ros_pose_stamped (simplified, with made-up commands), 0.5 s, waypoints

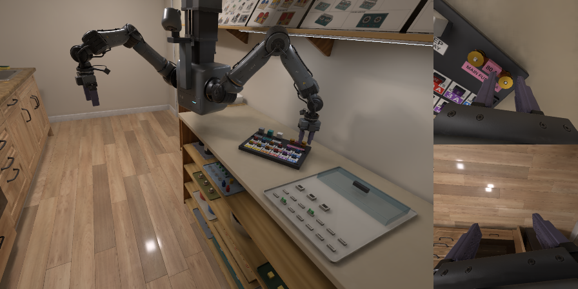R 566 -113 232, 0 0 -100, 0 100 0, 94. L -238 592 59, 0 0 -100, -71 71 0, 36. Base. Camera 813 1037 572, -60 -64 -47, -75 66 5
right_pose: {position: {x: 0.5657, y: -0.1126, z: 0.2324}, orientation: {x: 0.000, y: 1.000, z: 0.000, w: 0.000}}
right_gripper: {position: 0.0940}
left_pose: {position: {x: -0.2384, y: 0.5922, z: 0.0590}, orientation: {x: 0.383, y: -0.924, z: 0.000, w: 0.000}}
left_gripper: {position: 0.0361}
base: {forward: 0.0000, left: 0.0000, turn_left: 0.000}

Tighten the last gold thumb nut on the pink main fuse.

right_pose: {position: {x: 0.5656, y: -0.1129, z: 0.2324}, orientation: {x: 0.000, y: 1.000, z: 0.000, w: 0.000}}
left_pose: {position: {x: -0.2383, y: 0.5919, z: 0.0610}, orientation: {x: 0.531, y: -0.848, z: 0.001, w: -0.001}}
left_gripper: {position: 0.0358}
base: {forward: 0.0002, left: -0.0001, turn_left: 0.000}
